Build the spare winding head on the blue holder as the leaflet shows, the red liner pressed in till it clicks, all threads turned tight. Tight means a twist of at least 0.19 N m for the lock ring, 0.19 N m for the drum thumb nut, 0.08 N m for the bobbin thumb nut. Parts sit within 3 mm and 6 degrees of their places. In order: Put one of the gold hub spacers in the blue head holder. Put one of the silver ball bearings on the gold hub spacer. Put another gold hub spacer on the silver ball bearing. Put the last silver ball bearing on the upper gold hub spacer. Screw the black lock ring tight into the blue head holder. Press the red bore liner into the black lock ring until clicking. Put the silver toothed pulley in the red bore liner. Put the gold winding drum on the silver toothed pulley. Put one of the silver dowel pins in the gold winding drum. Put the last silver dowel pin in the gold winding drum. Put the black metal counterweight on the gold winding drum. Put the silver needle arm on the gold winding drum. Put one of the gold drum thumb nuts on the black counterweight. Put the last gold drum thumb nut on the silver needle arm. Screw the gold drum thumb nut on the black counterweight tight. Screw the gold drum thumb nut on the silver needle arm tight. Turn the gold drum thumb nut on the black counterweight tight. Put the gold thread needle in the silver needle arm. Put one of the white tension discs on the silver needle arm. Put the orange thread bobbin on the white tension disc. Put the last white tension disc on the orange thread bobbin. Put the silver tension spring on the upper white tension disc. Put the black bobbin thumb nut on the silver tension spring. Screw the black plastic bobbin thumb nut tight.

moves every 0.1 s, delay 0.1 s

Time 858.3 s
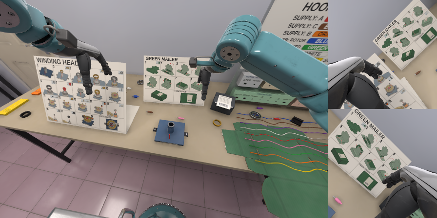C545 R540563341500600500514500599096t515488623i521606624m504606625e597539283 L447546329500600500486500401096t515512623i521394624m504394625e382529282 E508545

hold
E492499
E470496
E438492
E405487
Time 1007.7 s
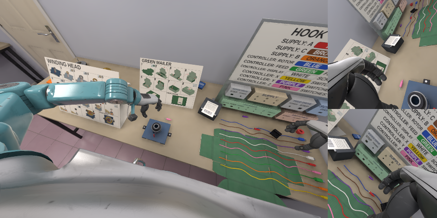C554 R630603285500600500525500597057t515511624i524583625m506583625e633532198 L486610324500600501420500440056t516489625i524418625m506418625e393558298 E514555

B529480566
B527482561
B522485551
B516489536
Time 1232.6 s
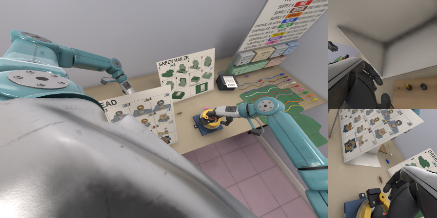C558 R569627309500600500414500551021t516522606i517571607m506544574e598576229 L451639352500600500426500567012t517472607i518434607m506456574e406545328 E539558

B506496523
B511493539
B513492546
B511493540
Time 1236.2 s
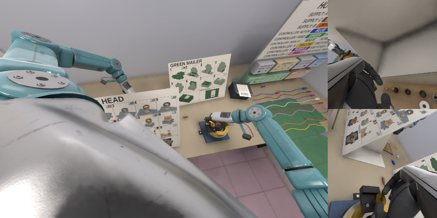C558 R569640309500600500414500551010t517529606i518564608m506544571e594581230 L451639352500600500426500567012t517472607i518434607m506456574e406545328 E539558

Rm500500497
hold
R500501500500502500500t501506497i502491496m500500497
R501502500500512500500
R501502500500524500500t501508497i502490496m500500497
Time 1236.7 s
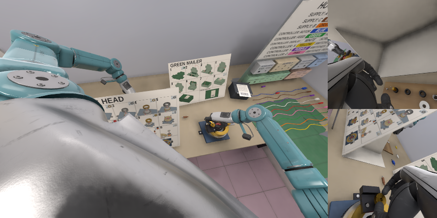C558 R569640309500600500416500554010t517529606i518564608m506544566e594581228 L451639352500600500426500567012t517472607i518434607m506456574e406545328 E539558

R501502499500537500500
R501502498500546500500e497520468
R500503498500551500500m500501498
R500502498500554500500
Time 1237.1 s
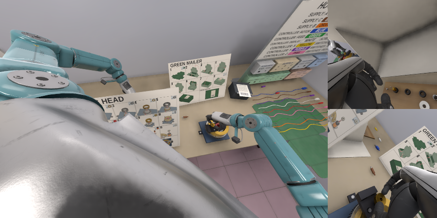C558 R569640309500600499456501590010t517529606i518564608m506544564e593589217 L451639352500600500426500567012t517472607i518434607m506456574e407545328 E539558

R500502498501556500500
R500502499501557500500
R500502499500558500500
R500502499500558500500
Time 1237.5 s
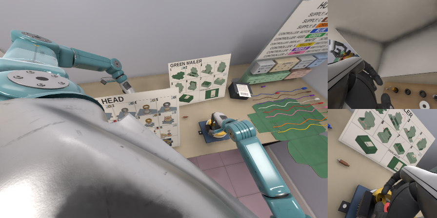C558 R569640309500600500534500594010t517529607i518564608m506545563e576599216 L451639352500600500426500567012t517472607i518434607m506456574e407545328 E539558

R499502499500558499500e451507526
R499502499500558499500t501507497i501491496e468494536
R499502499500550499500t500503499i500496499e485486537
R499502499500538499500t500499500i500500501e494484531
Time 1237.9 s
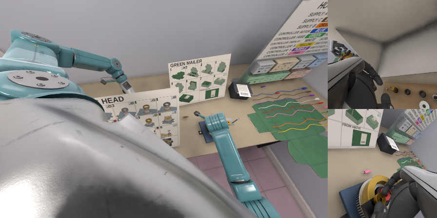C558 R569640308500600500592500539010t517529607i518564608m506545563e562598229 L451639352500600500426500567012t517472607i518434607m506456574e407545328 E539558

R500501500500515500500i500501500e508489516
R500501500499490500500t500498500i500502500e525494499
R501501500499468500500t500497501i500503500e539497483
R501500500500453500500t500496500i500504500
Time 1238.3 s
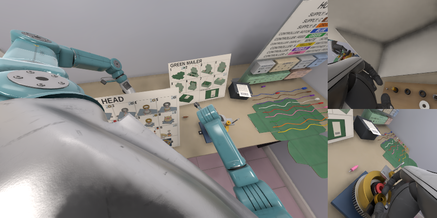C558 R569640308501600500595499531012t517528606i518565608m506545563e571595229 L451639352500600500426500567012t517472607i518434607m506456574e406545327 E539558

R500500500500445501500
R500500501500443501500m500499503
R501499502500443501500i499501500m500499506
R501499502500443501500m500500507
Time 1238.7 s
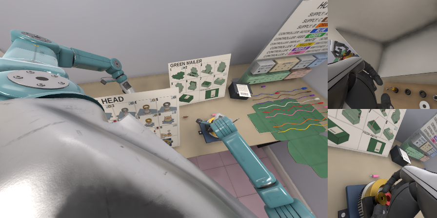C558 R569641308501600499546500589017t517524606i518569608m506544564e589591218 L451639352500600500426500567012t517472607i518434607m506456574e406545328 E539558

R500499501501445501500m500500506
R500499501501449501500m500500506
R501498502500452501500t501505500i501495500m500499505
R502498503500456501500
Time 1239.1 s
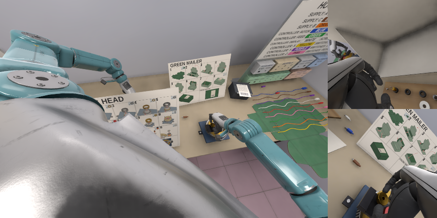C558 R569641308501600499471501596017t517524606i517569608m506544572e601579220 L451639352500600500426500567012t517472607i518434607m506456574e406545328 E539558

R502498503500458501500i500494500
R500498502500461501500i500500499
R499498501500466501500t500502500
R499499501501484501500t499499500i500498499
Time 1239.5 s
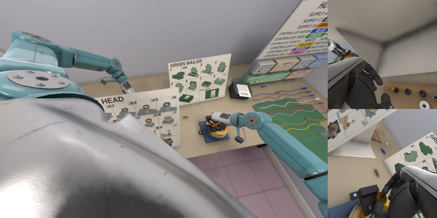C558 R569640309501600499423501564010t518529607i517566608m506543574e600574229 L451639352500600500426500567012t517472607i518434607m506456574e406545328 E539558

R500500501501508501500t500500499i501494498m500500499
R501501500500527500500t500501498i501493498m500500497
R501501499500537500500i501495498e509506478
R501500498500541500500t500504499i501495499m500500497
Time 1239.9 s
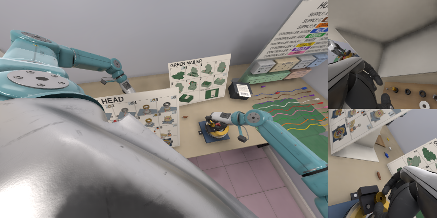C558 R569640309500600500434501575010t518529606i518564607m506543573e602575224 L451639352500600500426500567012t517472607i518434607m506456574e406545328 E539558

R500500498500543500500t500504499m500500497
R499500499500545500500i501494498m500500497
R499501499501548500500t501505498i501493497m500500497
R499501499501552500500i501492497m500500497
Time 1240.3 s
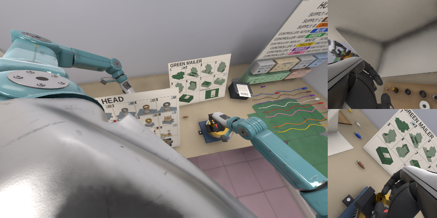C558 R569640309500600499491501600009t517529606i518564608m506543569e598583218 L451639352500600500426500567012t517472607i518434607m506456574e406545328 E539558

R499501500501556500500t501506497m500500497
R499501500500558499500i501491496
R499500500500558499500t501507497m500501498e452518525
R499501500500558499500
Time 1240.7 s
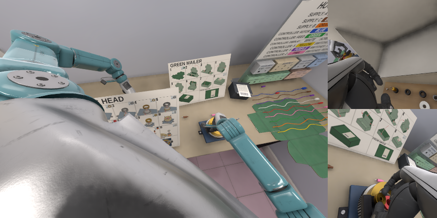C558 R569640308499600500565501576009t517529606i518564608m506543566e580594224 L451639352500600500426500567012t517472607i518434607m506456574e406545328 E539558

R499500500500553499500t501504498i501495498m500500499
R499501500500542499500t500501500i500499500m500499501e469495529
R499500501500522499500t500499500i500501500e493490520
R500500501500497499500t500498500i500502500e516491505
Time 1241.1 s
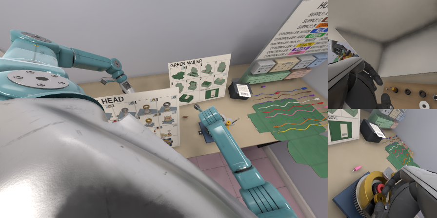C558 R569640308500600500598500520009t517529606i518564608m506543565e569593234 L451639352500600500426500567012t517472607i518434607m506456574e407545328 E539558

R501501500500474500500t500497500i500502500e530495488
R501500500500457500500t500496500i500503500
R501500500500447500500t500496500i500503500
R501500501500443500500t500498500i500503500m500500502
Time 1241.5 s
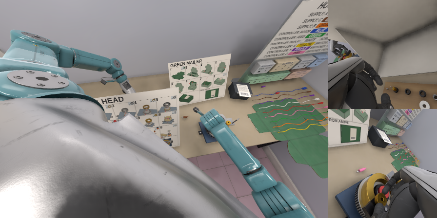C558 R569640309501600500581499558014t517526606i517567608m506543566e583591226 L451639352500600500426500567012t517472607i518434607m506456574e407545328 E539558

R501500501500442501500m500500505
R500499501500442501500m500500506
R500499501500445501500m500501505
R501499501500450501500i499500499m500501504
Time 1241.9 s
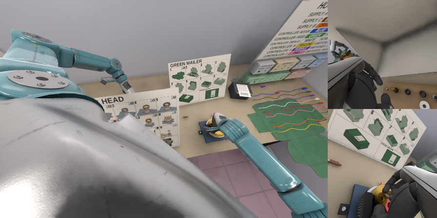C558 R569641309501600499512501599017t517524606i517569608m506543571e599582219 L451639352500600500426500567012t517472607i518434607m506456574e406545328 E539558

R501498501501455501500t501502500i500497499
R501498502501458501500t501505500i500494499
R501499502500461500500i501495500
R501499503500462500500i500501500
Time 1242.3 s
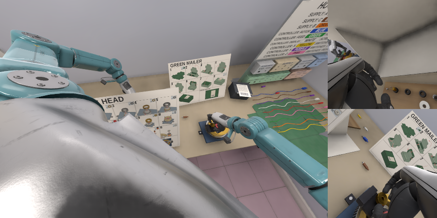C558 R569641309501600499450501587013t517527606i517566608m506544574e604571225 L451639352500600500426500567012t517472607i518434607m506456574e406545328 E539558

R500499502500465501500t500502500i500502500
R499499501501470501500
R499499500501489501500t499499499i500496499
R500500500500512500500t500502498i501493498m500500497
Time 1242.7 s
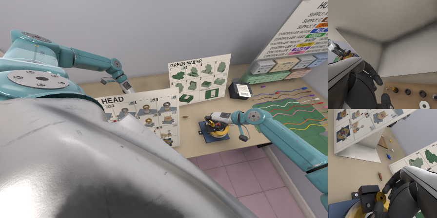C558 R569640309500600500417500556011t518529607i517568608m506544574e601571231 L451639352500600500426500567012t517472607i518434607m506456574e406545328 E539558

R501501500499528499500t500501499i501495499
R500500499500534500500t500502499i500496499m500500497
R500500499500536500500m500500497
R499501498500538501500
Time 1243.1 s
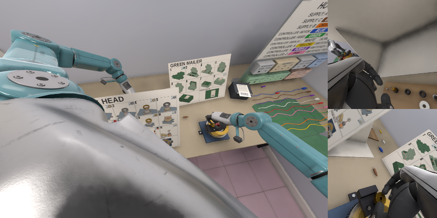C558 R569640309501600500445501584010t517529606i518564607m506544571e605570225 L451639352500600500426500567012t517472607i518434607m506456574e407545328 E539558

R499501499500540501500t501503499i501496499
R499501499501543500500t501503499i501495498m500500498
R499501499501549500500t501504499i501494498
R499501500500554500500m500500498
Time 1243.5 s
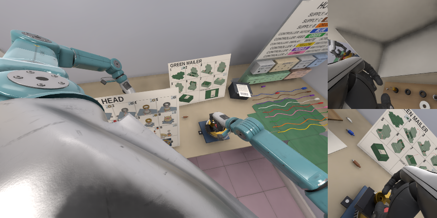C558 R569640309500600500502500600009t517530606i518564607m506544568e599581220 L451639352500600500426500567012t517472607i518434607m506456574e406545328 E539558

R499501500500557500500t501505498i501493497m500500498
R499501500500558499500e455524521
R499501500500558499500t502507497i501493497m500501498
R499501500500556500500t502505498i501494498
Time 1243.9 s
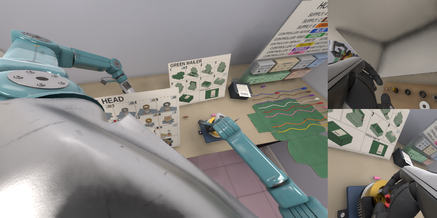C558 R569640309500600500574500567010t516529606i518564608m506544566e582591227 L451639352500600500426500567012t517472607i518434607m506456574e407545328 E539558

R498501500499546500500t500502499i500498499m500500501e460502528
R498501500499533500500t500499500i500501500m500499501
R499501500499518500500t500498500i500502500e487495515
R499501499499507500500t500497501i500502500
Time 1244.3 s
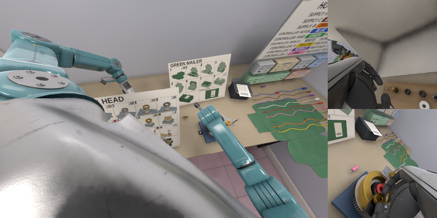C558 R569640309500600501599500515010t516529606i518564608m506544566e570591236 L451639352500600500426500567012t517472607i518434607m506456574e406545328 E539558

Rt500497501i500503500
Rt500497500i499503500m500500503
Rm500500505
Rm500500506
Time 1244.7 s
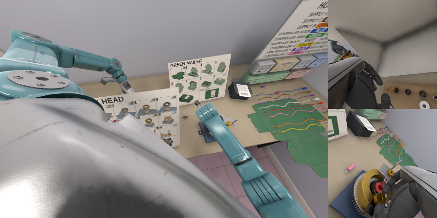C558 R569640308500600500599500512015t516525607i517568608m506544568e570591237 L451639352500600500426500567012t517472607i518434607m506456574e406545328 E539558

R500500500500498500500t501500500i500501500m500500505
R500500500500489500500
R501501500500476500500m500500502
R501501501500461500500e535498478
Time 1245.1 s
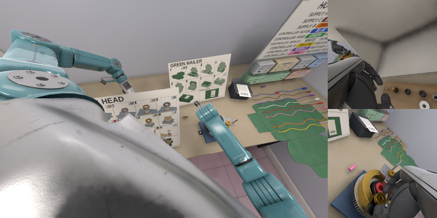C558 R569640308500600500597500523016t517525607i517569608m506544573e574591233 L451639352500600500426500567012t517472607i518434607m506456574e407545328 E539558

R501500501500450500500
R501499500500444500500
R501500500500443500500e546480475
R500500501500443501500
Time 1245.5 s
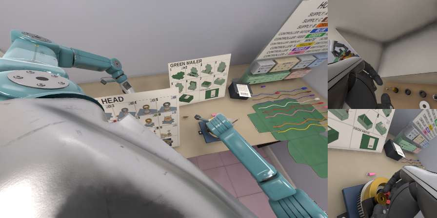C558 R569640309501600500558500582016t517525607i517569608m506544574e592586223 L451639352500600500426500567012t517472607i518434607m506456574e406545328 E539558

R500500501500444501500
R501499501500449501500
R501499501500455501500
R501499501500458501500t500505500i500496500
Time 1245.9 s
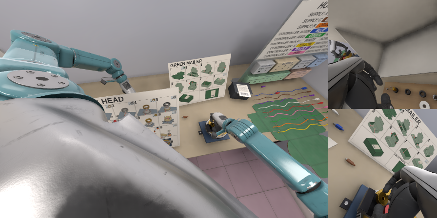C558 R569641309501600499485501599016t517525607i517569608m506544574e604574222 L451639352500600500426500567012t517472607i518434607m506456574e406545328 E539558

R502498502500462501500i500495500
R502498503500464501500
R501499502500465501500i500501500
R500499501500468501500
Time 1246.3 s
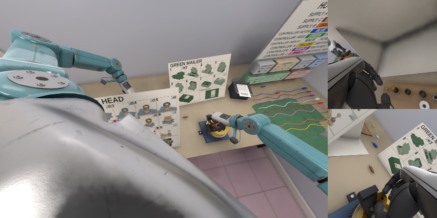C558 R569641309501600500435501576010t517529607i517566608m506543574e604568229 L451639352500600500426500567012t517472607i518434607m506456574e406545327 E539558

R499500500500475500500t500499499i501497498
R499500500500496500500t500502498i501492497m500500497
R500500500500517500500t501505497i502489496
R501500499500529500500t501505498i501494498m500500497
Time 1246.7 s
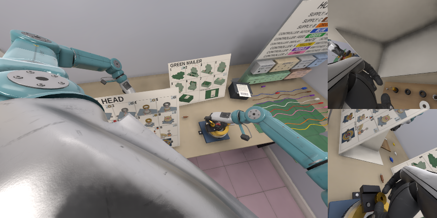C558 R569640309500600500421500562010t517529606i518564607m506544573e603568230 L451639352500600500426500567012t517472607i518434607m506456574e407545327 E539558

R501500499500533500500t501506498i501494498m500500497
R500500499500535500500i501493498m500500497
R500501498500536500500t501507497m500500497
R500501498501538501500t501508496i501491497m500500497
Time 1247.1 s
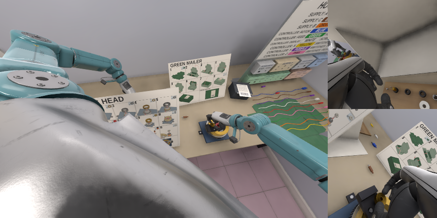C558 R569640309501600499458501591010t517529606i518564607m506544569e606568225 L451639352500600500426500567012t517472607i518434607m506456574e406545328 E539558

R500501499501540500500
R500501499500547500500m500500497
R500501499500553500500
R500500499501557499500m500500497
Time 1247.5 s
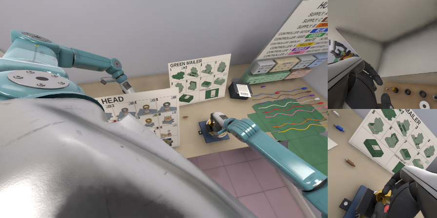C558 R569640309499600499519501598009t517529606i518564607m506544566e598581222 L451639352500600500426500567012t517472607i518434607m506456574e406545328 E539558

R500500499501558499500e458525520
R499500499500558499500
R499501499500557499500t501507497i501493497m500501499
R499501499500548499500t500503499i500497499m500501500e459505527
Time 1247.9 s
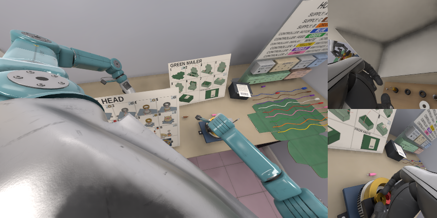C558 R569640308499600500585501553009t517529606i518564608m506544563e580590232 L451639352500600500426500567012t517472607i518434607m506456574e406545328 E539558

R499500499500534499500t500499500i500501500m500500501
R500500500500510499500
R500501500500486500500t500497500i500502500
R501501500500464500500t500497500i500503500
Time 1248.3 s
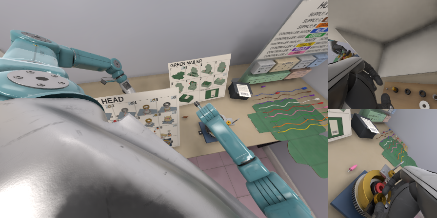C558 R569640308500600500598500522011t517529606i518565607m506544564e575590235 L451639352500600500426500567012t517472607i518434607m506456574e407545327 E539558

R501500501500450500500t500496500i500504500e544493472
R501500501500444500500t500498500m500500501
R501499501500443501500m500499505e546479475
R500499501501443501500m500500506
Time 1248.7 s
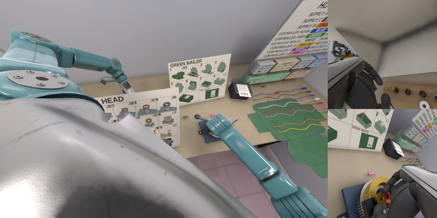C558 R569641309501600499560500580016t517525606i518569608m506544565e593585224 L451639352500600500426500567012t517472607i518434607m506456574e406545328 E539558

R500499501501443501500m500500506
R500499500500449501500m500500505
R501499501500455501500m500500504e522465509
R501499502500459501500t501503500i500497500m500500503
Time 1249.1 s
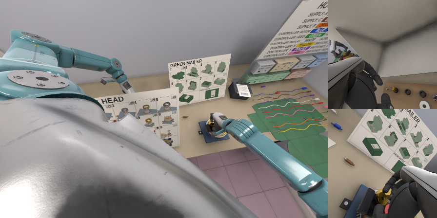C558 R569641308501600499487501599016t517525606i518569608m506543572e605573223 L451639352500600500426500567012t517472607i518434607m506456574e406545328 E539558

R502498502500463501500t501505500i500495500
R502498502500466501500
R501499502500467501500i499500500
R500500502500468501500i500501500
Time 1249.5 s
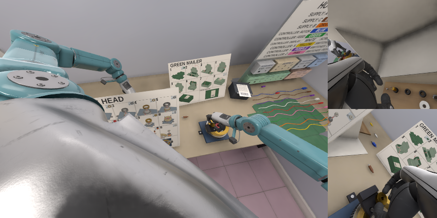C558 R569640309501600499438501579011t518529606i517566608m506543574e605565229 L451639352500600500426500567012t517472607i518434607m506456574e406545328 E539558

R499500501500470501500t500501500
R499499500501487500500t500499499i501496499
R499500500501510500500t500502498i501493497m500500497
R500500500500526499500t500501499i501496499
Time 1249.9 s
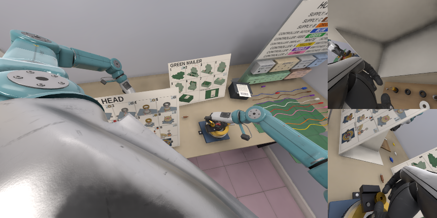C558 R569640309500600500419500559010t518529606i518566608m506543574e603567231 L451639352500600500426500567012t517472607i518434607m506456574e406545327 E539558

R500500499500532500500t500503499i500496499m500500497
R500500498500534501500m500500497e507506483
R499501498500535501500e499522479
R499501498500538500500
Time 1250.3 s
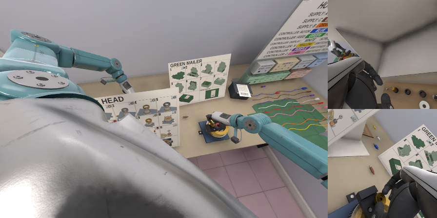C558 R569640309500600499453500589010t517529606i518564607m506543570e606569225 L451639352500600500426500567012t517472607i518434607m506456574e406545327 E539558

R500501499500540500500t502504499i501496499m500500498
R500501499500545500500t502504498i501495498
R500501499500552500500t502506498i501494498m500501498
R499501499500557499500i501493498m500501498
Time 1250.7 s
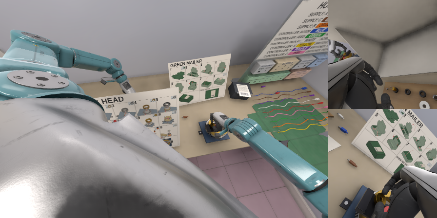C558 R569640309500600499513501599009t517529606i518564607m506543568e598582221 L451639352500600500426500567012t517472607i518434607m506456574e406545328 E539558

R499501499500558499500t501507498m500501498e460525519
R499501499500558499500t501508497i501492497m500500498e459515528
R499502500500557499500m500500498
R499502499499550500500t501504498i501496498m500500499
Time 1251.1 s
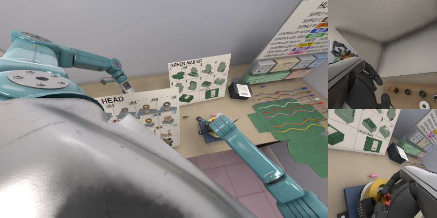C558 R569640309500600500582500558010t517529607i518564608m506544565e581589231 L451639352500600500426500567012t517472607i518434607m506456574e406545328 E539558

R499502499499539500500t501500500i501500500m500500501
R499502499499517499500t500499500i500501500
R500501499499493499500t500498500i499502500e507498497
R500501500499470500500t500497501i499503500
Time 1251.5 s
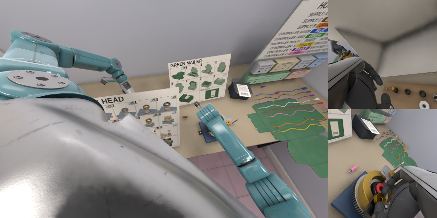C558 R569640308500600500598499520011t517529607i518565608m506544566e574590235 L451639352500600500426500567012t517472607i518434607m506456574e407545327 E539558

R501501500499454501500t500496500i500504500
R501501500500446500500i500503500m500499504e547489471
R501500500500443500500m500499505
R500500500499442501500m500500506
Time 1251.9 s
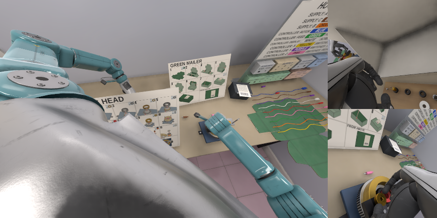C558 R569641309501600500565499576016t517525607i518568608m506544568e592586225 L451639352500600500426500567012t517472607i518434607m506456574e406545328 E539558

R500499500499442501500m500500504e538470487
R500499500500447501500m500500503
R501499501501453501500
R501500501500458501500t500502500i500498500m500500501
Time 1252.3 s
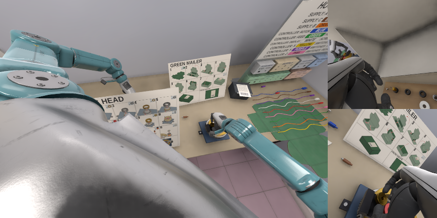C558 R569641308501600499491501600016t517525607i517569608m506543573e604574222 L451639352500600500426500567012t517472607i518434607m506456574e406545328 E539558

R501499502500462501500t500505500i500495500m500500501
R502499502500465501500
R501499502500466501500i500501500
R501499501500468501500t501502500
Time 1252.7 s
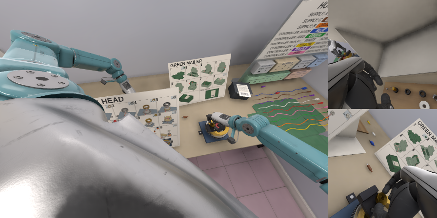C558 R569641309501600500441501581011t517529607i517566608m506543574e606566229 L451639352500600500426500567012t517472607i518434607m506456574e406545327 E539558

R499499501500469500500
R499499501500476500500t501502500
R499500501500487500500t500503500
Rt499501499i500497499m500500499
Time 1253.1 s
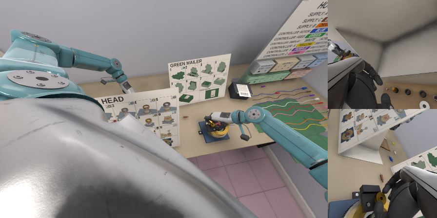C558 R569640309500600500415500553011t518530607i517568608m506543574e601568234 L451639352500600500426500567012t517472607i518434607m506456574e406545328 E539558

R499500500t499502498i500496498m500500498
Rm500500497
R499500500500501500500t500502499i500497499m500500497
R500500500500510500500m500500497
